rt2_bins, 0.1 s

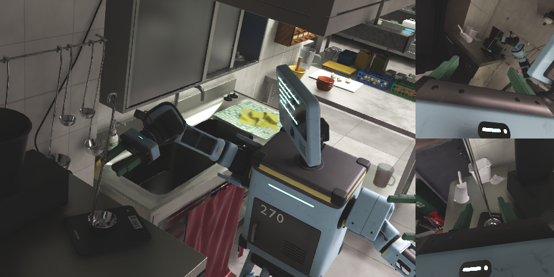R 628 -336 226, 92 -13 -37, -13 -99 1, 56. L 274 346 257, 63 -77 -7, -74 -62 26, 110. Camera 1466 417 936, -77 -44 -46, -56 81 17

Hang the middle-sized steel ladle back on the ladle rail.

0 126 128 129 128 128 128 124 128 128 128 128 128 128 0
